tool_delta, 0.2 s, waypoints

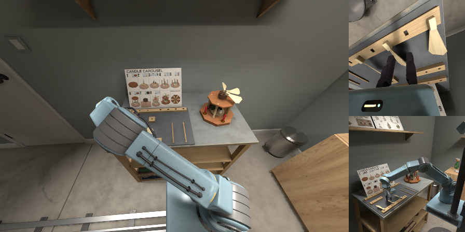R -314 570 395, -1 100 -6, -98 0 19, 26. Base. Camera 659, 0 73 68, 100 0 0

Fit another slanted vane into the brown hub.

R526548514501501480500
